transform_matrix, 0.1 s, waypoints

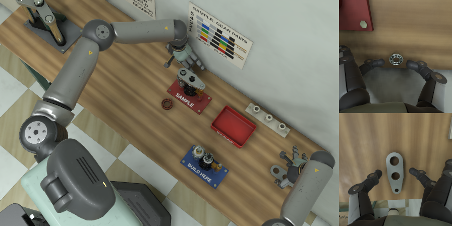R 655 -305 40, -5 24 -97, 98 21 0, 63, tips 0 -41 145, 23 102 129, 0 40 147, -23 102 129. L 679 316 12, 12 2 -99, -17 98 0, 44, tips 0 32 129, 23 -99 132, 0 -30 130, -23 -103 129. Base. Camera 154 -229 1448, 22 26 -94, 76 -65 0
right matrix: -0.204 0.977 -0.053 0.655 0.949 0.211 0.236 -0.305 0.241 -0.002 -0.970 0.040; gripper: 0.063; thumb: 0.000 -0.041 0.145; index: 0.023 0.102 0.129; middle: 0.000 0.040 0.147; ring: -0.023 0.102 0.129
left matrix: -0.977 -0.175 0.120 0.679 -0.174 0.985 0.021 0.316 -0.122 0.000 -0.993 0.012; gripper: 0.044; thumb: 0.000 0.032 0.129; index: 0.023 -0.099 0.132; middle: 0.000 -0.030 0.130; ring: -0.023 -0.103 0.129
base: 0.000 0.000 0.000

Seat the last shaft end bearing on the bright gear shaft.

right matrix: -0.197 0.979 -0.054 0.655 0.948 0.204 0.244 -0.305 0.250 -0.003 -0.968 0.039; ring: -0.023 0.102 0.130
left matrix: -0.979 -0.166 0.119 0.679 -0.165 0.986 0.020 0.316 -0.120 0.000 -0.993 -0.001; gripper: 0.034; thumb: 0.000 0.026 0.129; index: 0.023 -0.102 0.130; middle: 0.000 -0.026 0.130
